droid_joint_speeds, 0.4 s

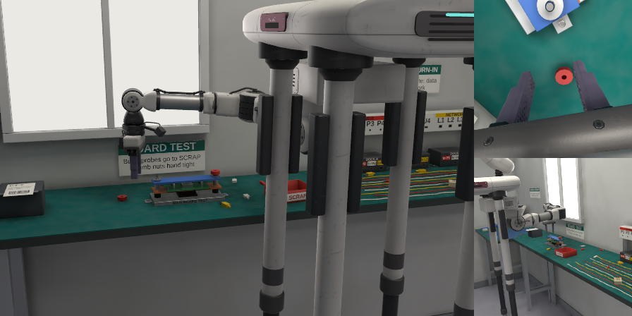R joints -3 92 -87 82 91 -94 11, 666 408 89, 1 0 -100, -96 27 -1, 46. Torso joints 596. Base. Camera -941 553 520, 93 -27 -23, -28 -96 1

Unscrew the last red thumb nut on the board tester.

[0.56, 0.10, 0.08, 0.59, 0.15, -0.03, 1.84, 0.58, 0.008, 0.000, 0.000, 0.000]
